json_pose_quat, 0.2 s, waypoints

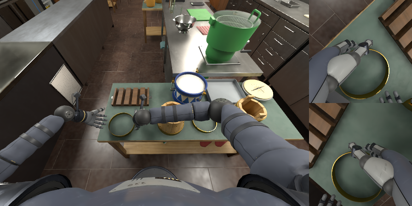R 445 165 912, 22 87 -44, 26 -49 -83, 31, tips 69 88 86, 32 130 109, 6 138 117, -21 131 110, -46 110 96. L 450 276 913, 14 -89 -44, -30 -46 83, 32, tips 69 -88 87, 32 -130 109, 6 -139 116, -21 -131 110, -46 -111 96. Base. Head 0 55. Camera 122 0 1528, 58 0 -82, 0 -100 0
{"right": {"position": [0.445, 0.165, 0.912], "rotation": [0.501, -0.848, -0.059, -0.163], "gripper": 0.031, "thumb": [0.069, 0.088, 0.086], "index": [0.032, 0.130, 0.109], "middle": [0.006, 0.138, 0.117], "ring": [-0.021, 0.131, 0.110], "little": [-0.046, 0.110, 0.096]}, "left": {"position": [0.450, 0.276, 0.913], "rotation": [0.509, 0.844, -0.095, 0.139], "gripper": 0.032, "thumb": [0.069, -0.088, 0.087], "index": [0.032, -0.130, 0.109], "middle": [0.006, -0.139, 0.116], "ring": [-0.021, -0.131, 0.110], "little": [-0.046, -0.111, 0.096]}, "base": [0.000, 0.000, 0.000], "head": [-0.001, 0.958]}

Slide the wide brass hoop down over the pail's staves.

{"right": {"position": [0.446, 0.167, 0.894], "rotation": [0.502, -0.848, -0.059, -0.163], "thumb": [0.069, 0.088, 0.087], "middle": [0.006, 0.142, 0.113]}, "left": {"position": [0.451, 0.274, 0.895], "rotation": [0.508, 0.845, -0.093, 0.140], "gripper": 0.031, "thumb": [0.069, -0.087, 0.087], "middle": [0.006, -0.138, 0.116]}}
